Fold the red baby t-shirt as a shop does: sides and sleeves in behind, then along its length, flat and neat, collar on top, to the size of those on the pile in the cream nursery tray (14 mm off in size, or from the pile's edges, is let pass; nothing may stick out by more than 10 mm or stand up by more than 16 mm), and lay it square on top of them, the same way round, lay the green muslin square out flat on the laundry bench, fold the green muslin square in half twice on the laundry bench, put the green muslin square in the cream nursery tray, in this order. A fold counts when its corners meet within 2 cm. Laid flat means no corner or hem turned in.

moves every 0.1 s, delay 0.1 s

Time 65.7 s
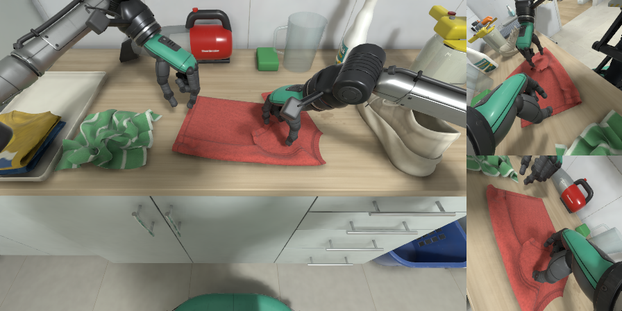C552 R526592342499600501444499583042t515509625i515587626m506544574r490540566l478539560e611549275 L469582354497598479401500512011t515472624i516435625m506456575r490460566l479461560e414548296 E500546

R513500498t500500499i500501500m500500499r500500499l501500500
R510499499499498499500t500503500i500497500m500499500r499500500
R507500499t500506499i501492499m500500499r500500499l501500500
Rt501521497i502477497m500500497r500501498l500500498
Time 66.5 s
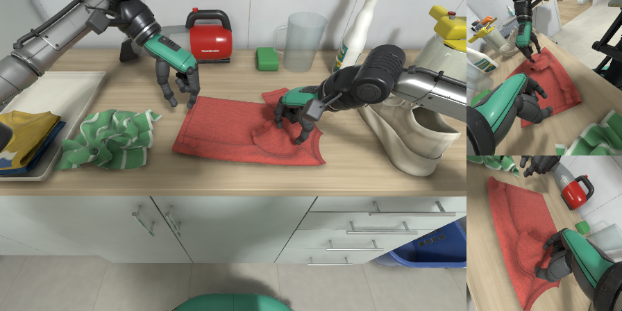C552 R531593342500600500442500581031t515515624i515580626m506544574r490540566l479539560e614547271 L469582354497598479401500512011t515472624i516435625m506456575r490460566l479461560e414548296 E500546

R500506499
R500506500
R500506500
R500505500
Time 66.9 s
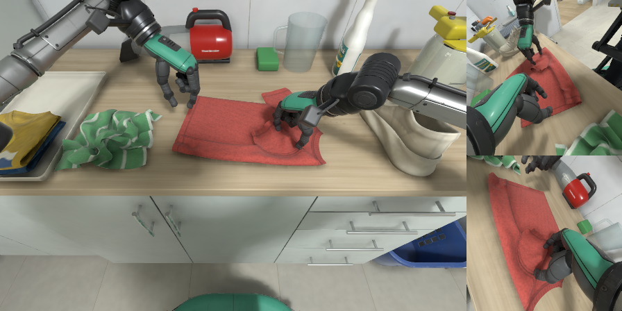C552 R532596341500600500442500581034t515513624i515581626m506544574r490540566l478539560e614548271 L469582354497598479401500512011t515472624i516435625m506456575r490460566l479461560e414548296 E500546

R501502498500501500500
R501500496500503500500
R502500496500505500500
R502500496500505500500
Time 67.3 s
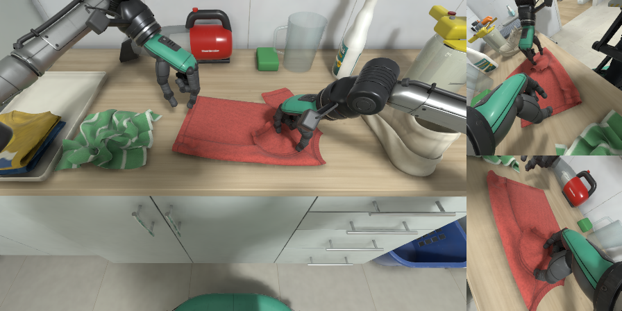C552 R532597340500600500444500583034t515513624i515581626m506544574r490540566l478539560e614549270 L469582354497598479401500512011t515472624i516435625m506456575r490460566l479461560e414548296 E500546

R502499495500505500500e502497498
R502499495500505500500e503496498
R502499495500505500500
R502500495500505500500
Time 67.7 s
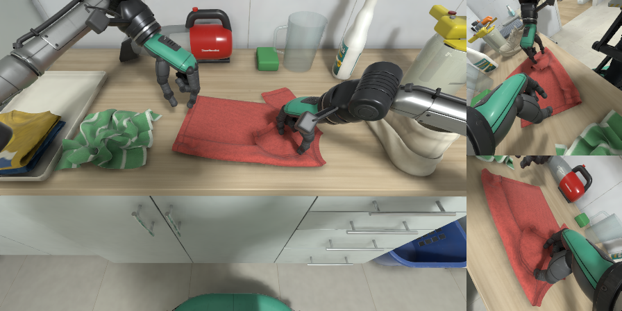C553 R533597338500600500451500587034t515513624i515581626m506544574r490540566l478539560e615547269 L469582354497598479401500512011t515472624i516435625m506456575r490460566l479461560e414548296 E500546

R501500495500505500500
R501500496500505500500
R501499496500504500500
R501499495500504500500
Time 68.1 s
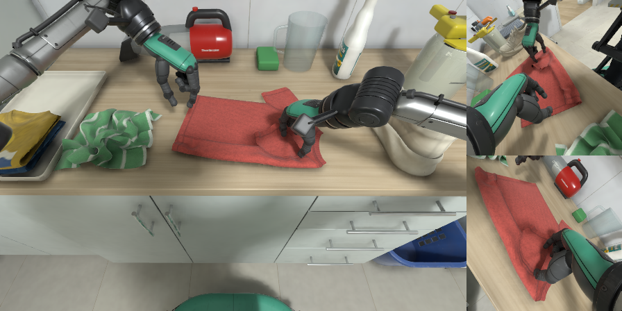C553 R533597337500600500458500591034t515513624i515581626m506544574r490540566l478539560e616548268 L469582354497598479401500512011t515472624i516435625m506456575r490460566l479461560e414548296 E500546

R501500495500505500500
R501500495500505500500
R501500495500505500500
R501500495500505500500
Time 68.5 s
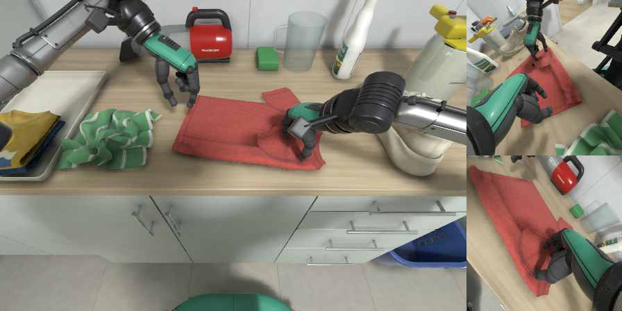C553 R534597334500600500464500593034t515513624i515581626m506544574r490540566l478539560e617548267 L469582354497598479401500512011t515472624i516435625m506456575r490460566l479461560e414548296 E500546

R501500495500505500500
R501499496500504499500
R501499497
R500500499500501500500
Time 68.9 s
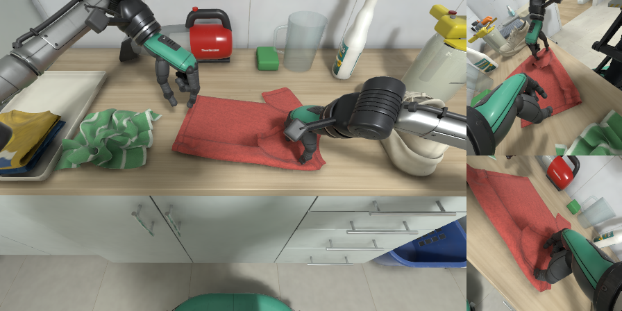C553 R535597333500600500471500596034t515513624i515581626m506544574r490540566l478539560e617548267 L469582354497598479401500512011t515472624i516435625m506456575r490460566l479461560e414548296 E500546

hold
hold
R500497499 L500500502501497500500
R500495499 L501500504501495500500
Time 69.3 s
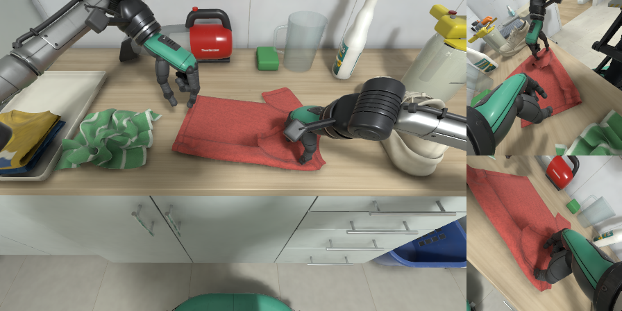C553 R534597333500600500471500596034t515513624i515581626m506544574r490540566l478539560e617548267 L470582354498598479401500512011t515472624i516435625m506456575r490460566l479461560e414548296 E500546

R499494500 L501499505501494500500
R500494500 L501499506502493501500
R500493500 L501500507502492501500t500496499i500504499m500500499r500500499l500500499
R500492500 L502500507502491501500t500501500i500499500m500500499r500500499
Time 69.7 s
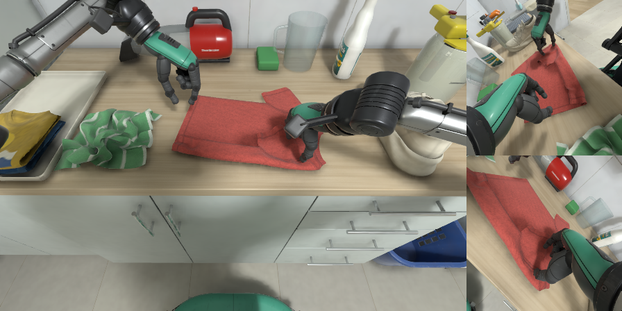C553 R534595332500600500471500596034t515513624i515581626m506544574r490540566l478539560e617547267 L470582357499598481400499502011t515472624i516435625m506456575r490460566l479461560e413548295 E500546

R500493500 L502500507502491500500t500496499i500504499
R500494500i500499500 L502500507502490500500t499501501i499498501m500500501r500500501
R500494500 L502501508502490501500t500496499i500504499m499500500r499500500
R500495501t500502500i500497500 L502500508502490501500t501489497i502511497m500500497r500500498l500500498
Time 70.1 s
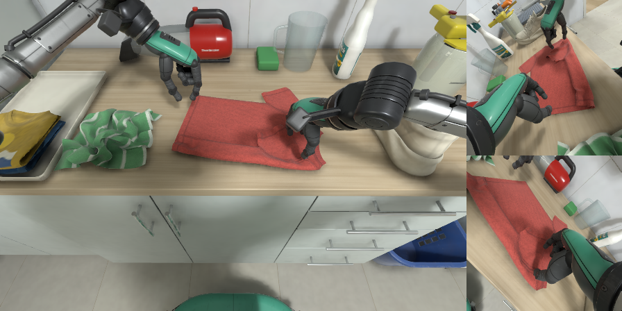C553 R534592333500600500471500596034t515513624i515581626m506544574r490540566l478539560e617547267 L471582360500599484401498487008t515470624i515437625m506456574r490460566l479461559e412549294 E500546

R500495504500502500500t500507500i500495500m500500499 L502501508503489501500t500501500i500499500m500500501r500500501l500500501
R500495509500503500500t500502500i500498500m500499500 L502501508503488501500m500500501r500500501
R499496515500503500500t501506500i501493499m500500499 L502501508503488501500t499507502
R500496521500503500500t501516498i501483497m500500497r500500497l501500498 L502501508503488501500
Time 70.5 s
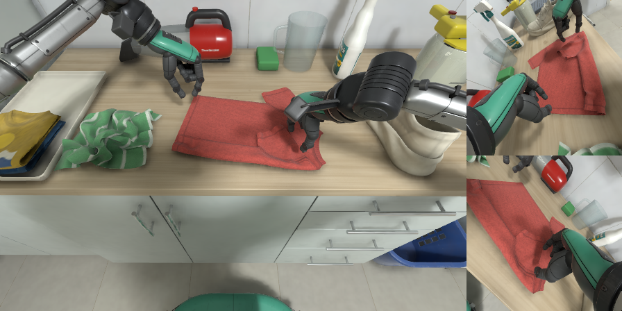C553 R534590335500600500474500597028t515517624i515577626m506543574r490540566l478539560e616546269 L472583364501599487405497470007t515469623i516438625m506456574r490460566l478461560e410549294 E500546

R500496527500503500500t501500500i500499500m500501500r500500501l501500500 L502502508502488501500
R500497531500503500500t500510499i500491499m500500499r500500499l500500499e487499517 L502502508502488501500e495497497
R499497535500503500500t499496501i499505501m500500502r500500502l500500501 L502502508503488501500t500495499i500503499m500500499r500500499l501500499
R500496538501503500500t499500501i499500501 L503501507503488500500t500499500i500500501m500501500r501500500l501500500
